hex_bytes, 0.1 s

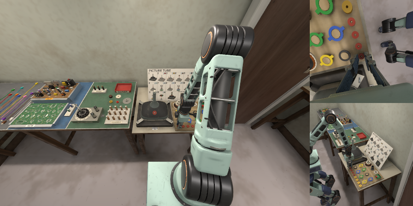R 187 722 398, 0 100 0, 2 0 -100, 22. Base. Camera 753, 0 75 66, 100 0 0

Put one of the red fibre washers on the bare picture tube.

7FA7F878E800800800DC9800800800
